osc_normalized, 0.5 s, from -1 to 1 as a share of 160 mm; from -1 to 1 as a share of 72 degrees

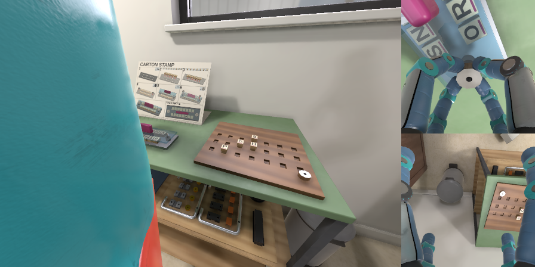R 450 -107 410, 0 0 -100, 0 100 0, 126, tips 0 -73 123, 72 0 123, 0 72 123, -72 0 123. L 78 681 48, 0 -1 -100, -52 -85 1, 20, tips 0 16 123, 15 0 122, 0 -17 123, -18 0 122. Base. Head 60 30. Camera 122 79 291, 43 75 -50, 87 -50 0

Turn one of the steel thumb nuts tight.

[0.000, 0.000, 0.000, 0.000, 0.000, 0.000, -1.00, 0.000, 0.000, 0.000, 0.000, 0.000, 0.000, 0.000, 0.000, 0.000, 0.000, 0.000, 0.000, -0.004, 0.003, 0.010, 0.000, 0.001, 0.014, 0.89, 0.000, 0.108, 0.057, 0.133, -0.013, 0.077, 0.000, -0.133, 0.070, -0.133, -0.013, 0.065, 0.000, 0.000, 0.000, 0.000, 0.000]
